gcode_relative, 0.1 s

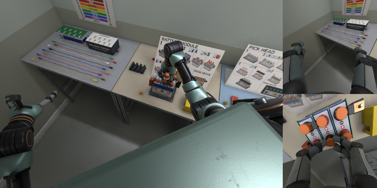R 508 -357 162, -1 0 -100, -89 -46 0, 16, tips 0 -18 146, 12 15 146, -12 17 147. L 530 282 349, 93 4 -37, -5 -97 -25, 126, tips 0 75 145, 12 -74 147, -12 -74 147. Base. Camera 116 -27 800, 47 -20 -86, -39 -92 0

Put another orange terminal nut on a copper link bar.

T1 G91 G1 X-0.2 Y-0.7 Z2.2 A0.0 B0.1 C12.2 S20.6
T1 M100 (thumb) 0.0 -1.6 0.3
T1 M100 (index) 0.0 2.1 0.3
T1 M100 (middle) 0.0 1.5 0.1
